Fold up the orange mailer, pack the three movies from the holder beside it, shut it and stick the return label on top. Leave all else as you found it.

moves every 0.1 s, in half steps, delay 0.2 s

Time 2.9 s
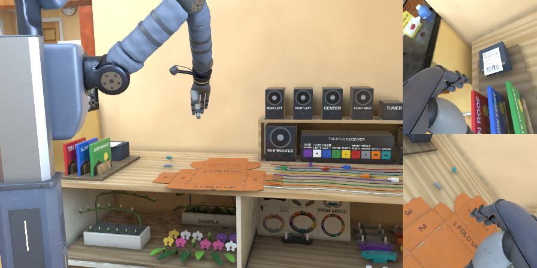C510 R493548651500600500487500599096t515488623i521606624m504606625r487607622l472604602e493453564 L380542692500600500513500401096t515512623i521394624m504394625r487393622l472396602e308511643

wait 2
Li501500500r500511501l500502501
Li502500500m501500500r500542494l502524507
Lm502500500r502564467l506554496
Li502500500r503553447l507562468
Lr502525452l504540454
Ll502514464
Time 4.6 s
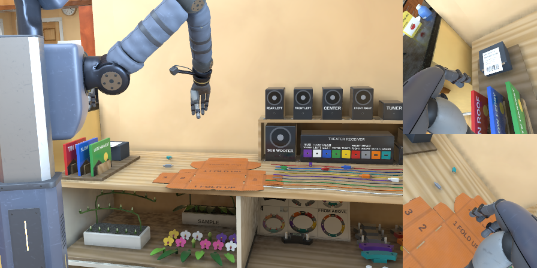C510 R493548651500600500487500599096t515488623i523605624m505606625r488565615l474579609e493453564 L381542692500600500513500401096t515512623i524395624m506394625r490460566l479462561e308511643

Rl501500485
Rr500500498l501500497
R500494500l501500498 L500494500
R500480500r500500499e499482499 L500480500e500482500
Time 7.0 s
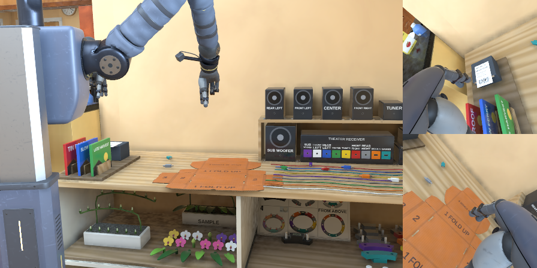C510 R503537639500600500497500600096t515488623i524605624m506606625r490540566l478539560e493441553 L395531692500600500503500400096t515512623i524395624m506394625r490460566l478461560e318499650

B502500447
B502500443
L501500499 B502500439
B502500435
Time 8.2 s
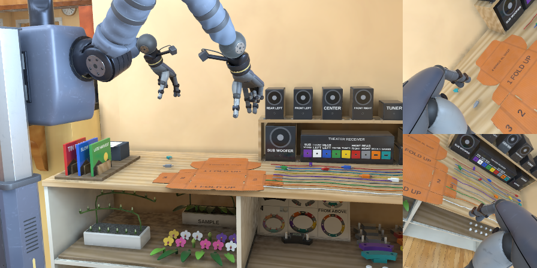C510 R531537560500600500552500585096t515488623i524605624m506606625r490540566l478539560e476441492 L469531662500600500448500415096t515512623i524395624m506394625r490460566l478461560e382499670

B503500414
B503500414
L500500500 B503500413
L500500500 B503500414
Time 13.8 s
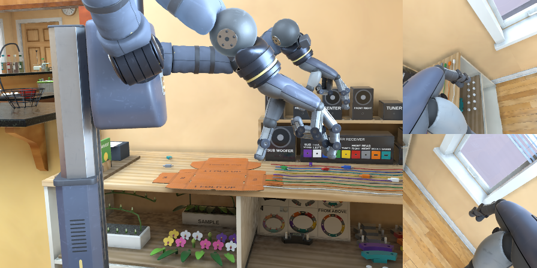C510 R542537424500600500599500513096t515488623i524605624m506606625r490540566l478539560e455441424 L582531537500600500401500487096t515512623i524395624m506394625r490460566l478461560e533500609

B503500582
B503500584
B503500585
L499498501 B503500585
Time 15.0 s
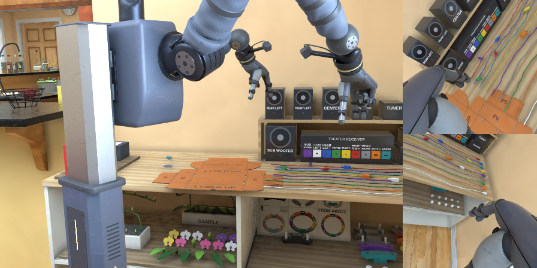C510 R596537525500600500564500577096t515488623i524605624m506606625r490540566l478539560e533441466 L549531635500600500436500423096t515512623i524395624m506394625r490460566l478461560e463500655

B502500563
B502500559
L500500497 B502500554
R499500499 B502500548
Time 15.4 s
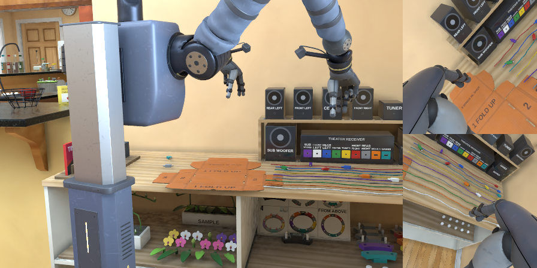C510 R597537558500600500546500589096t515488623i524605624m506606625r490540566l478539560e547441487 L527531656500600500454500411096t515512623i524395624m506394625r490460566l478461560e440500657

R500500497 B502500542
B501500537
B501500531
L500498497 B501500525
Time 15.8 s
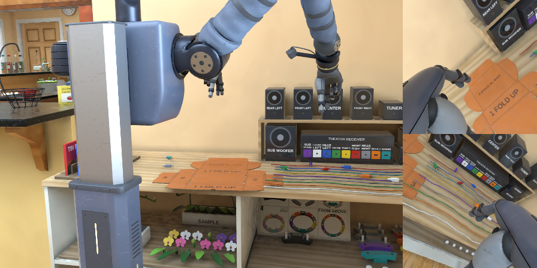C510 R593537581500600500533500595096t515488623i524605624m506606625r490540566l478539560e554441504 L510531668500600500468500405096t515512623i524395624m506394625r490460566l478461560e423500656

L501498499 B501500518
R500500497 L503500500 B500500511
B500500505
hold
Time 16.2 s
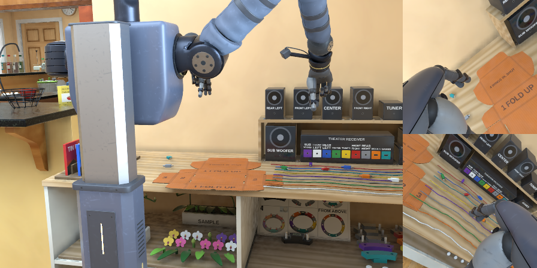C510 R589537593500600500525500597096t515488623i524605624m506606625r490540566l478539560e557441513 L500531672500600500475500403096t515512623i524395624m506394625r490460566l478461560e414500654

L500498497
hold
hold
hold
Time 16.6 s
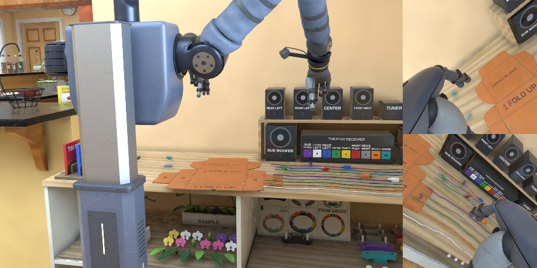C510 R589537594500600500524500597096t515488623i524605624m506606625r490540566l478539560e557441513 L499531673500600500476500403096t515512623i524395624m506394625r490460566l478461560e414500654

R500500503
R502500509504500502500
R505502517508502500500
R508502527513502502500
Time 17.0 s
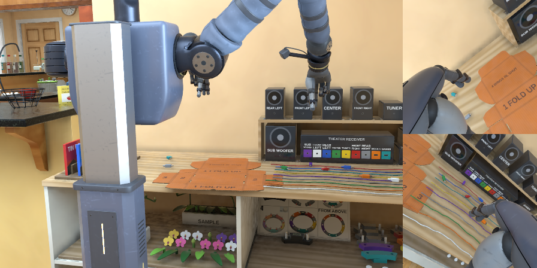C510 R589537594500600501524499597096t515488623i524605624m506606625r490540566l478539560e557441513 L499531673500600500476500403096t515512623i524395624m506394625r490460566l478461560e414499654

R512502538517502504500
R516504548521504503500
R518506556524506503500e536540508
R522504564527508503500e539548508
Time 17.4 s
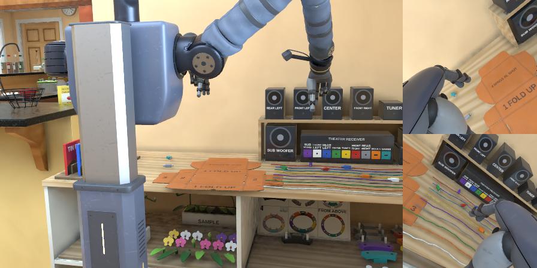C510 R591537602498599511526489596096t515488623i524605624m506606625r490540566l478539560e561446512 L499531673500600500476500403096t515512623i524395624m506394625r490460566l478461560e414499654

R524506569530510503500e543560510
R528506574531512505500
R533510576531516507500
R532514578531520507500
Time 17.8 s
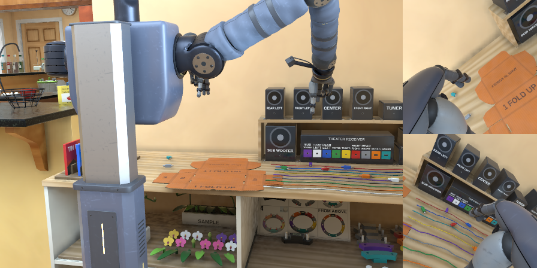C510 R596538617497595531532471590096t515488623i524605624m506606625r490540566l478539560e570457514 L499531673500600500476500403096t515512623i524395624m506394625r490460566l478461560e414499654

R531520580528522507500e541592528
R530528578525526510500e536598532
R527536578520528514500e532604541
R521544578516528515500
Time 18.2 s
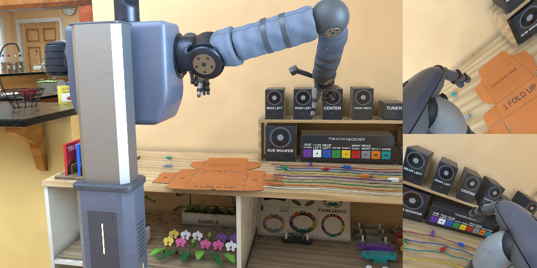C510 R604542634497586551547456576096t515488623i524605624m506606625r490540566l478539560e580474520 L499531673500600500476500403096t515512623i524395624m506394625r490460566l478461560e414499654

R513554577512528516500
R501564574506528519500
R487572573499526523500
R470578572493524525500
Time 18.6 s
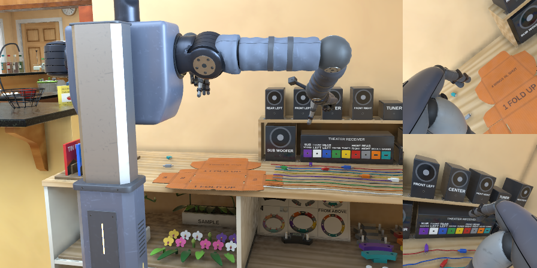C510 R608552651499579561567456559096t515488623i524605624m506606625r490540566l478539560e585497530 L499531673500600500476500403096t515512623i524395624m506394625r490460566l478461560e414499654

R455580570489522526500
R449576567487522528500
R457564563484528530500
R466550558482536534500e465560587
